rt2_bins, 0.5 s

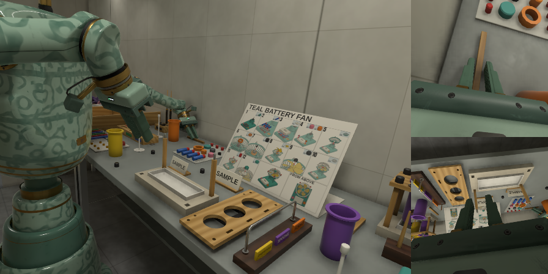R 425 -253 244, 28 41 -87, -82 58 1, 23. L 481 568 20, 51 -50 -69, -70 -72 0, 20. Base. Camera 578 -788 395, -3 96 -26, 100 5 7

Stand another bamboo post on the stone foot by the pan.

0 128 128 128 128 128 128 202 128 128 126 128 128 130 255 128 128 128
